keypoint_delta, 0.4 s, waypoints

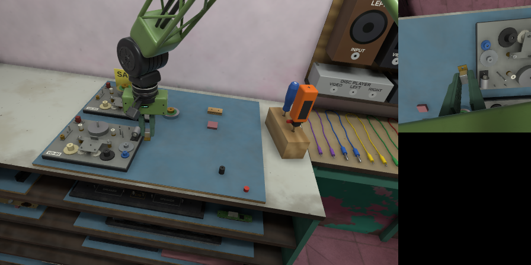R -111 484 582, 0 100 0, -100 0 -4, 15. Base. Camera 556, 5 62 78, 100 -8 0

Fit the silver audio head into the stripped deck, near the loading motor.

R464498534481501511517501491 B500500500
